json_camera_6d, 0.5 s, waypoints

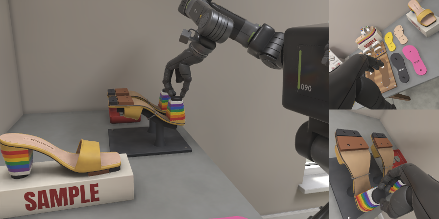R 37 -48 827, -4 96 28, -74 -22 63, 16, tips 7 33 122, 24 63 124, 6 65 125, -10 43 56, -22 42 51. L 272 -72 376, -1 96 27, 94 -8 32, 96, tips 15 12 123, 21 -106 124, 4 -106 125, -13 -107 122, -28 -104 102. Base. Camera 343, 1 -96 -27
{"right": {"position": [0.037, -0.048, 0.827], "rotation": [-0.669, 0.187, -0.719, -0.742, -0.216, 0.634], "gripper": 0.016, "thumb": [0.007, 0.033, 0.122], "index": [0.024, 0.063, 0.124], "middle": [0.006, 0.065, 0.125], "ring": [-0.010, 0.043, 0.056], "little": [-0.022, 0.042, 0.051]}, "left": {"position": [0.272, -0.072, 0.376], "rotation": [-0.332, -0.255, 0.908, 0.943, -0.080, 0.322], "gripper": 0.096, "thumb": [0.015, 0.012, 0.123], "index": [0.021, -0.106, 0.124], "middle": [0.004, -0.106, 0.125], "ring": [-0.013, -0.107, 0.122], "little": [-0.028, -0.104, 0.102]}, "base": [0.000, 0.000, 0.000]}

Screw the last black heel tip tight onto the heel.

{"right": {"position": [0.072, -0.118, 0.814], "rotation": [-0.541, 0.218, -0.812, -0.841, -0.164, 0.516], "gripper": 0.069, "thumb": [0.015, 0.005, 0.125], "index": [0.024, 0.089, 0.125], "middle": [0.006, 0.090, 0.125], "ring": [-0.010, 0.040, 0.065], "little": [-0.021, 0.039, 0.057]}, "left": {"position": [0.272, -0.072, 0.375], "rotation": [-0.332, -0.255, 0.908, 0.943, -0.080, 0.322], "gripper": 0.096, "thumb": [0.015, 0.012, 0.123], "index": [0.021, -0.106, 0.124], "middle": [0.004, -0.106, 0.125], "ring": [-0.013, -0.107, 0.122], "little": [-0.028, -0.104, 0.102]}, "base": [0.000, 0.000, 0.000]}
